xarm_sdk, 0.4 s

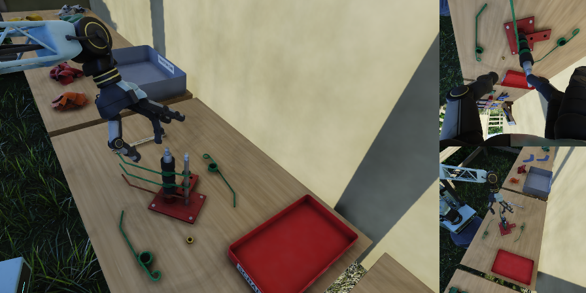R 561 264 259, 34 -32 -88, 78 62 8, 58, tips 0 -42 176, 30 122 160, 0 39 178, -30 124 157. Base. Camera 535 -294 716, 30 71 -64, 94 -33 9
arm.set_servo_cartesian([560.7, 264.1, 259.1, 174.8, 27.5, 126.0])
arm.set_gripper_position(325)
arm.move_thumb(0.0, -42.1, 175.7)
arm.move_index(30.3, 121.9, 159.5)
arm.move_middle(0.0, 39.3, 177.9)
arm.move_ring(-30.3, 124.5, 157.2)
base.move(0.0, 0.0, 0.0)

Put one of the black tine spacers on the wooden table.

arm.set_servo_cartesian([584.5, 288.5, 204.9, 174.7, 28.8, 139.3])
arm.move_thumb(0.0, -42.4, 175.6)
arm.move_index(30.3, 125.6, 156.1)
arm.move_middle(0.0, 39.2, 178.0)
arm.move_ring(-30.3, 124.8, 157.4)
